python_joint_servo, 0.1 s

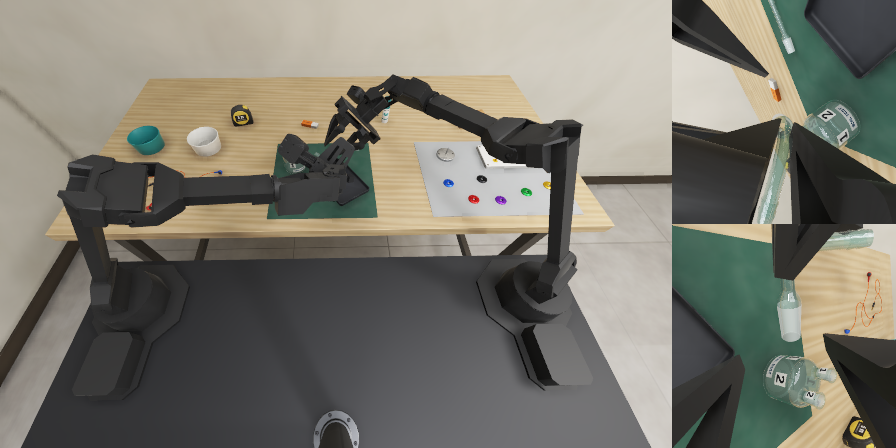R joints 38 33 63 48 69 15, 419 -5 1012, -20 72 -66, -10 66 75, 47. L joints 75 28 78 -63 71 148, 363 12 1014, 86 4 -51, -42 61 -67, 7. Camera -137 -1 1493, 54 -1 -84, -2 -100 0
right.servo_j([0.670, 0.575, 1.104, 0.835, 1.205, 0.262])
right.gripper.move(0.047)
left.servo_j([1.303, 0.487, 1.353, -1.091, 1.243, 2.591])
left.gripper.move(0.007)

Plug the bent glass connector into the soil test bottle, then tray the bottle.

right.servo_j([0.687, 0.569, 1.120, 0.788, 1.110, 0.100])
right.gripper.move(0.051)
left.servo_j([1.262, 0.448, 1.318, -0.953, 1.260, 2.568])
left.gripper.move(0.002)
